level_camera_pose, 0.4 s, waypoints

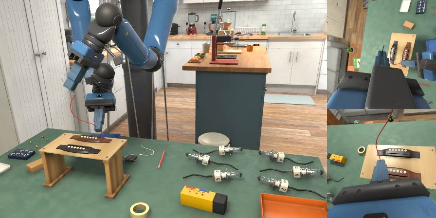R -229 359 840, -1 66 -75, -100 2 2, 0. L -275 194 774, -54 82 -20, 26 39 88, 1. Base. Camera 1350, -1 34 94, 100 3 0
R443590460499566425400502502000 L431548443446582480526539588001 B500500500

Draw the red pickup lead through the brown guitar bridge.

R443590460499567425400502502000 L431549443446582480526539588000
